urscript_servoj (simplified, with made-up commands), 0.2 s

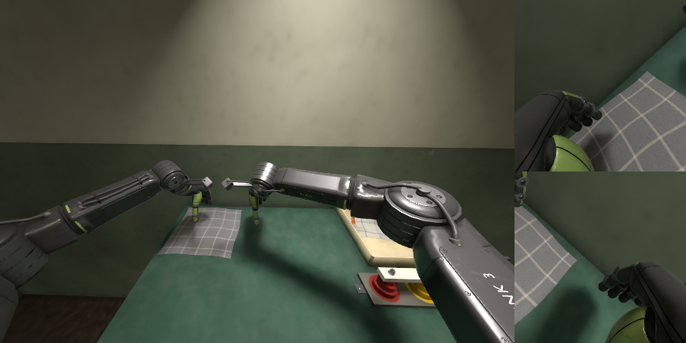R joints 100 9 -100 72 -109 64 -119, 612 35 901, 0 2 -100, 99 16 0, 90, tips 15 -6 125, 21 99 125, 4 99 126, -13 100 121, -28 99 105. L joints 88 45 -81 84 69 -65 34, 621 229 897, 0 -2 -100, -99 15 0, 90, tips 15 5 124, 21 -99 125, 4 -99 125, -13 -99 121, -28 -99 105. Torso joints 305. Base. Camera 116 7 1305, 90 3 -44, 4 -100 0
right: servoj([1.7498, 0.1592, -1.7425, 1.2536, -1.9064, 1.1128, -2.0692])
right: rq_move(16)
right: set_thumb([0.015, -0.006, 0.125])
right: set_index([0.021, 0.099, 0.125])
right: set_middle([0.004, 0.099, 0.126])
right: set_ring([-0.013, 0.100, 0.121])
right: set_little([-0.028, 0.099, 0.105])
left: servoj([1.5311, 0.7797, -1.4078, 1.4648, 1.2009, -1.1353, 0.5854])
left: rq_move(17)
left: set_thumb([0.015, 0.005, 0.124])
left: set_index([0.021, -0.099, 0.125])
left: set_middle([0.004, -0.099, 0.125])
left: set_ring([-0.013, -0.099, 0.121])
left: set_little([-0.028, -0.099, 0.105])
set_torso([0.305])
set_base([0.000, 0.000, 0.0000])

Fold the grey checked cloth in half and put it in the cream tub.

right: servoj([1.7502, 0.1634, -1.7422, 1.2582, -1.9068, 1.1120, -2.0680])
right: rq_move(17)
right: set_middle([0.004, 0.099, 0.125])
right: set_little([-0.028, 0.099, 0.106])
left: servoj([1.5323, 0.7776, -1.4083, 1.4653, 1.1993, -1.1372, 0.5878])
left: set_ring([-0.013, -0.100, 0.121])
set_base([0.004, 0.041, -0.0019])
